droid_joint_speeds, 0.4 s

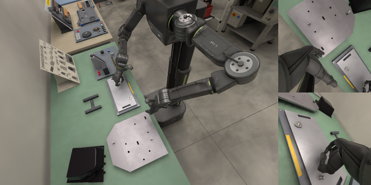R joints 38 23 -75 102 16 -64 47, 443 29 929, 0 0 -100, 86 50 0, 12, tips 14 22 91, 15 55 92, 5 37 55, -8 34 50, -17 34 45. L joints 77 98 -113 121 89 -35 109, 352 332 1021, 23 -84 -48, -17 -52 84, 81, tips 13 11 103, 17 -89 104, 3 -90 105, -11 -90 102, -24 -88 86. Torso joints 891. Base. Camera 469 699 1701, -13 -56 -82, -92 38 -11

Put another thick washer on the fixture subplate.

[-0.09, 0.27, 0.03, 0.28, -0.02, 0.01, 0.01, 0.89, -0.001, -0.004, 0.001, -0.001, 0.002, 0.001, 0.000, 0.000, 0.004, 0.000, 0.002, 0.001, 0.000, 0.000, 0.000, 0.00, 0.00, 0.00, 0.00, 0.00, 0.00, 0.00, 0.00, 0.000, 0.000, 0.000, 0.000, 0.000, 0.000, 0.000, 0.000, 0.000, 0.000, 0.000, 0.000, 0.000, 0.000, 0.000, 0.000, 0.000, 0.000, 0.000]
